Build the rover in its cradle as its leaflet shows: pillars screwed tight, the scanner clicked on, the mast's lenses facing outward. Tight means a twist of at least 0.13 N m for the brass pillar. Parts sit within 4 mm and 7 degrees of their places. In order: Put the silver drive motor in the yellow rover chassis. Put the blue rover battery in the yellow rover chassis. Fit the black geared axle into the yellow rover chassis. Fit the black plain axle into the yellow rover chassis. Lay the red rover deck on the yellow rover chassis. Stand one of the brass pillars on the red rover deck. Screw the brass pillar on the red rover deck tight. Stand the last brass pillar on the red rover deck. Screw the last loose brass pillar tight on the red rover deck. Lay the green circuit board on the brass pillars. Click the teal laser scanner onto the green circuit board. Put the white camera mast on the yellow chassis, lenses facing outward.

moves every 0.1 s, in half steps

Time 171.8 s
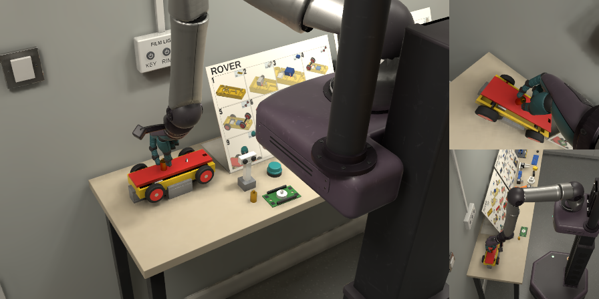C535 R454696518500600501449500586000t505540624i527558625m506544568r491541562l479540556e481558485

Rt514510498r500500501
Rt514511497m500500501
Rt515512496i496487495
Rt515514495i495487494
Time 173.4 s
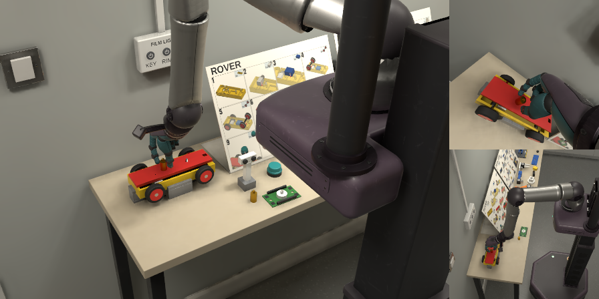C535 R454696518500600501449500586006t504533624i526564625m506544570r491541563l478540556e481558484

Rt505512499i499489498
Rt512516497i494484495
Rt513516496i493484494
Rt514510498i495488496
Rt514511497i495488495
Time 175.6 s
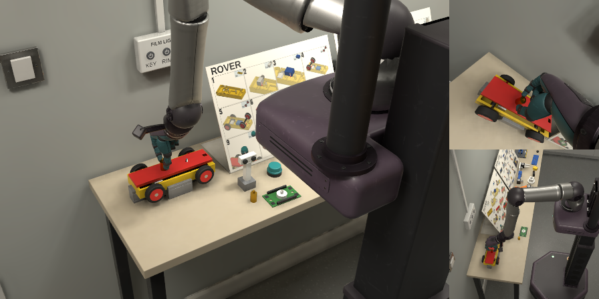C535 R454696518500600501449500586010t516530624i515567625m506544571r491541563l478540557e481558484

Rm500500502
Rt500494500i500503500m500500502
Rt500495500m500500502l500500501
Rm500500502
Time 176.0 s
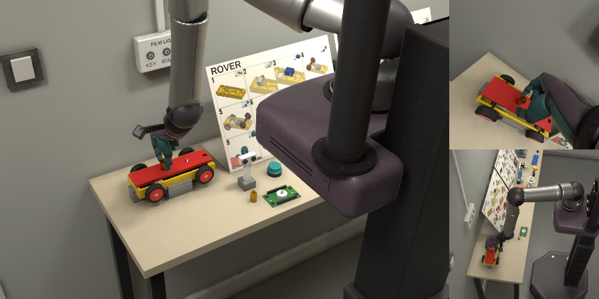C535 R454696518500600501449500586017t515525624i515569625m506544573r491540566l479539559e481558485

hold
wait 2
R502480500
R506460499500502500500
R525438494500512500500
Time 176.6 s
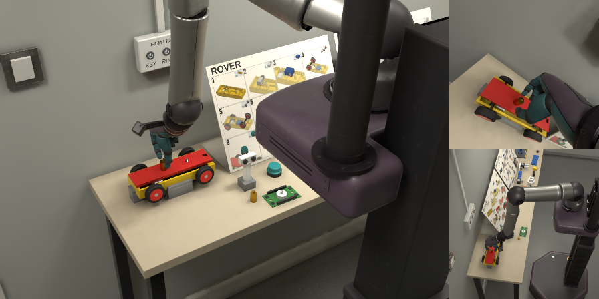C535 R454693518500600501450499587017t515524624i515570625m506544574r491540566l479539560e481556484

R553428489500524500500
R590442482500544500500
R622464477500560500500
R641488471498570500500
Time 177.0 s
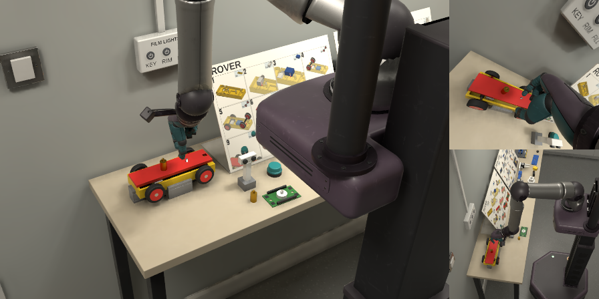C535 R468684515500600500472500596017t515524624i515570625m506544574r491540566l479539560e482546480

R649498470500576500500
R653504469500578498500
R655506471500578498500
R655510469500576498500
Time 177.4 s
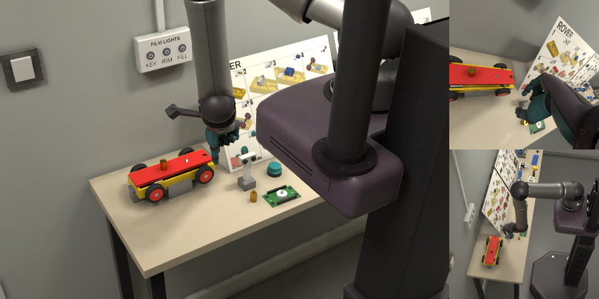C535 R492685510500600500514500599017t515524624i515570625m506544574r491540566l479539560e483545480

R649516472500574500500e507526531
R623536474500562500500
R592556482500546500500
R555562488500528498500
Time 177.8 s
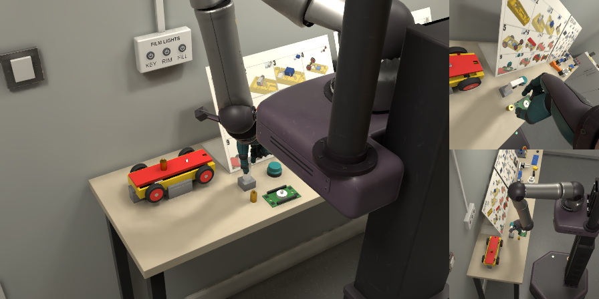C535 R510691506499600500546500589017t515524624i515570625m506544574r491540566l479539560e484552486

R527556493
R511536496
hold
hold
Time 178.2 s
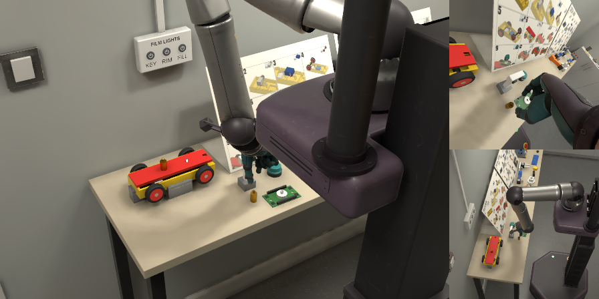C535 R512697506500600500549500587017t515524624i515570625m506544574r491540566l479539560e483560488

hold
hold
R502514500
R502530500
R502552500
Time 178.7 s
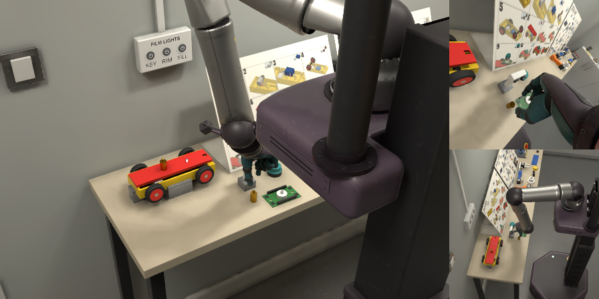C535 R512699506500600500549500587017t515524624i515570625m506544574r491540566l479539560e483562488

R502562500
R502564500
R502558500
R502546500
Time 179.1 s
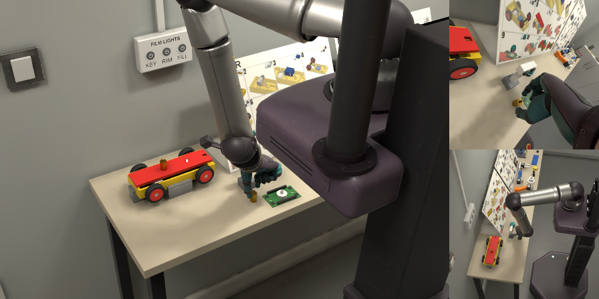C535 R512710506500600500549500587017t515524624i515570625m506544574r491540566l479539560e482572489

R502534500
R502520500
hold
hold
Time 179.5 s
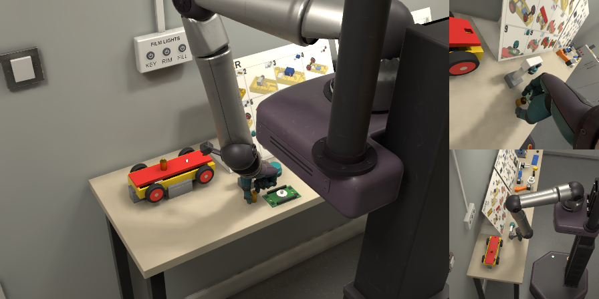C535 R512713506500600500549500587017t515524624i515570625m506544574r491540566l479539560e482577490

hold
Rt500505500i500496500
hold
hold
Rt500504500i500496500
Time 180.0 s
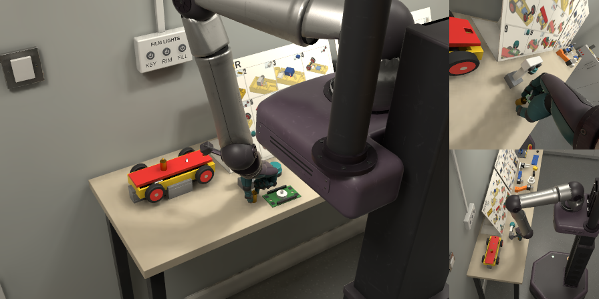C535 R512713506500600500549500587011t515529624i515566625m506544574r491540566l479539560e482577490

Rt500503500i500496500
Rt500503500i500496500
Rt500503500i500496500
Rt500504500i500496500
Rt500501500i500498500
Rt500505498i501495498m500500499r499500499l500500499
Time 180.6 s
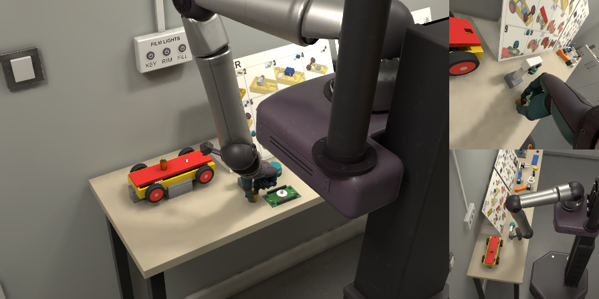C535 R512713506500600500549500587006t515532625i515562626m506544574r491540566l479539560e482577490

Rt501509497i502491497m500500497r500500497l500500497
Ri501491497l501500497
Rt501510497i501491497m500500497r500500497
Rm500500497r500500497l501501498
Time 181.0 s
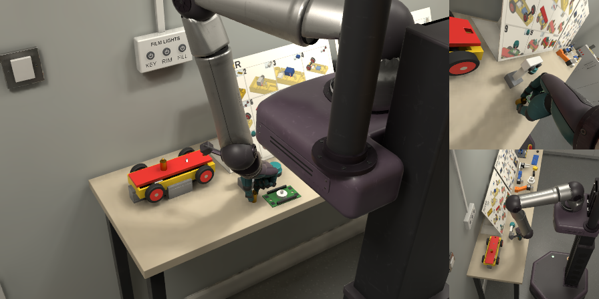C535 R512713506500600500549500587005t515533624i516561625m506544571r491540563l479539557e482577490

Rm500500497l500500498
R502488500m500500497r500500497l500500498
R502472500m500500497r500500497l500500498
R502442500
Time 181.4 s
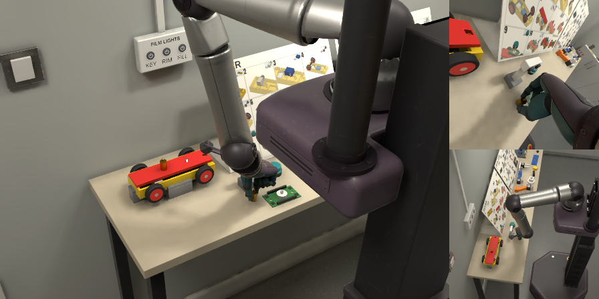C535 R512712506500600500549500587005t516533624i516561625m507544567r491540559l479540554e482575490

R502410500m500500497r500501498l500501498
R495382505500494502500
R481368509500486502500t500509498m500500497l500501498
R455380522498468500500m500501498r499501499
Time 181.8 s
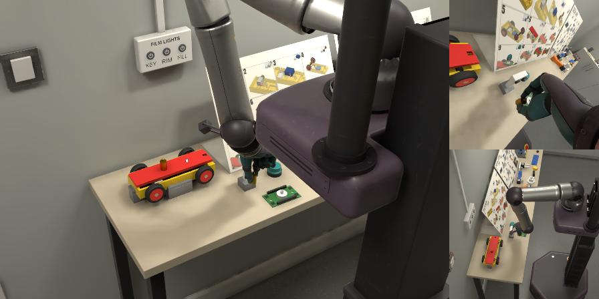C535 R511695507500600500547500588005t515533624i516561625m507544564r491541558l479541552e483559488

R421414538498444500500
R391452551500424500500
R375482560500412500500r500501499l500501499
R367500564500408500500
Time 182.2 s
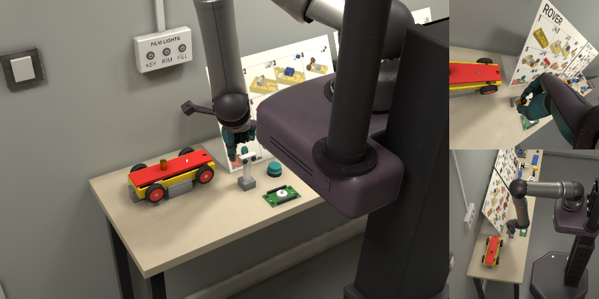C535 R496685514500600499513501599005t515533624i516561625m507545563r490541557l478541551e485546484

R365508564500408502500
R373514561500412502500
R386522554502420502500
R412530544502438502500
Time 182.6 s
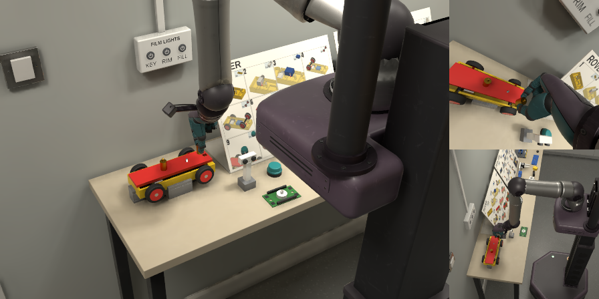C535 R475687524501600499464501593005t515533624i516561625m507545563r490542556l478542551e488548489

R448538525500462502500
R478536512
hold
R500510500500498502500
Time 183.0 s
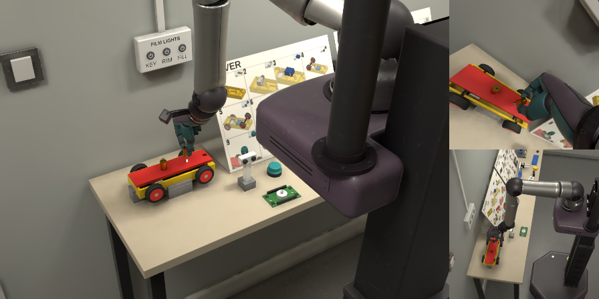C535 R468692527501600499449501586005t515533624i516561625m507545563r490542556l478542551e489554494

hold
R502500500
hold
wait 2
R502500500
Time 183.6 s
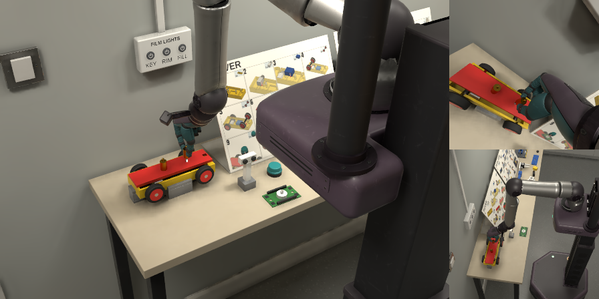C535 R468693527500600500449500586005t515533624i516561625m507545563r490542556l478542551e490554495

R502504500
R502506500
R504506499
R504506499
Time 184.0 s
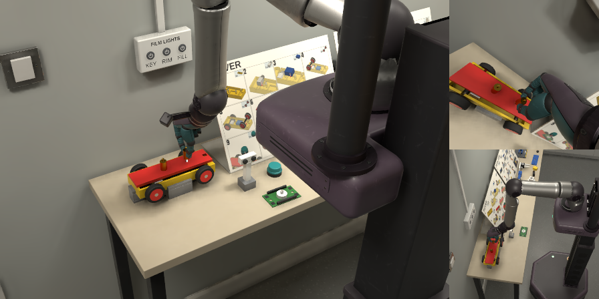C535 R468694527500600500449500586005t515533624i516561625m507545563r490542556l478542551e489555495

R504508499
R502510500
R502510500t501510497r500501500
R502508500
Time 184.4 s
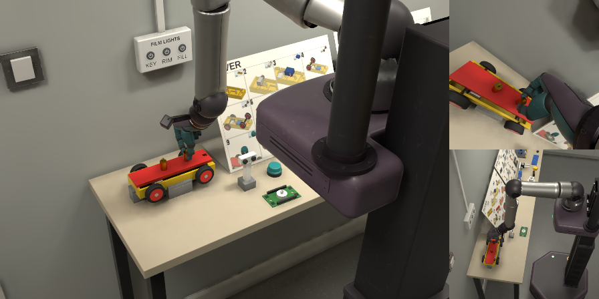C535 R468696527500600500449501586005t515533624i516561625m507545563r490542556l478542551e489557495

hold
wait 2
Rt501505498i501495498m500500501r500500501l500500501
Rt500496500i500504500m500500502r500499502
Rt498496500i501505500m500500503r500499503l500499502
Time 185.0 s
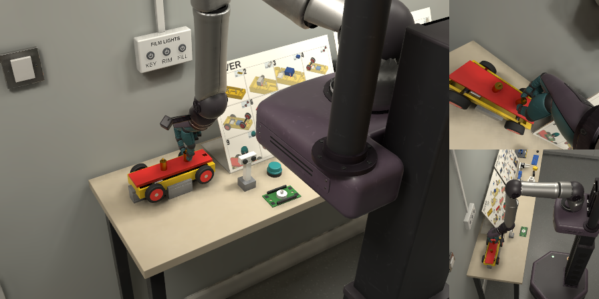C535 R468696528500600500449500586008t515531624i516562625m507545564r490542557l478542551e489557495

Rt494497500i506503500m500500503l501499502
Rt489502500i510499500r500500502
Rt488505500i512495500m500500502l501500502
Rt492507500i508493500r500500502
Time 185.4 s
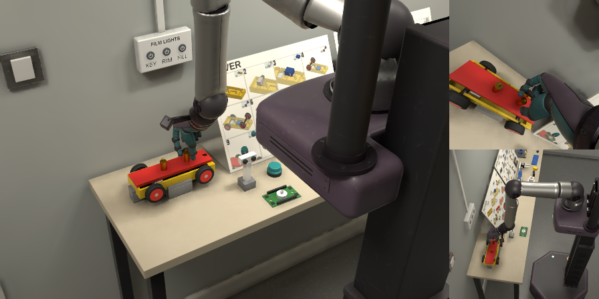C535 R468696528500600500449500586008t505531624i526563625m507545567r490542560l479541553e489557495

Rt499508500i501492499m500500502
Rt506510499i496490498
Rt509511499i494489497
Rt510507499i496493498
